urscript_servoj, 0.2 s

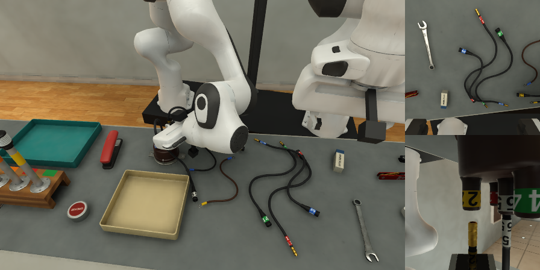R joints 39 26 -2 109 -26 110 -19, 442 -191 954, -42 -84 -35, 90 -44 0, 6. L joints 6 -4 7 112 1 73 13, 584 236 1152, 0 0 -100, 0 -100 0, 80. Camera 972 89 1440, -70 -23 -67, -28 96 -3
servoj([0.6838, 0.4589, -0.0297, 1.9082, -0.4486, 1.9168, -0.3385]) # right
rq_move(236) # right
servoj([0.1104, -0.0739, 0.1183, 1.9465, 0.0093, 1.2684, 0.2264]) # left
rq_move(0) # left

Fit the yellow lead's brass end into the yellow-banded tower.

servoj([0.6831, 0.4590, -0.0297, 1.9082, -0.4473, 1.9170, -0.3392]) # right
rq_move(255) # right
